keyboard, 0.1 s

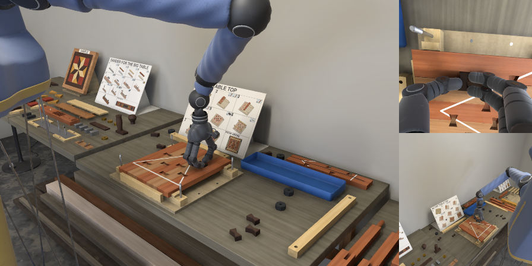R -5 661 1322, 2 100 1, -69 2 -73, 10, tips 0 -18 159, 15 15 161, -15 15 160. Base. Camera 724, -1 37 93, 100 2 0

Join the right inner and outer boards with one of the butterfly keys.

> x2 thumb 0 -5 2 index 0 4 1 middle 0 4 1
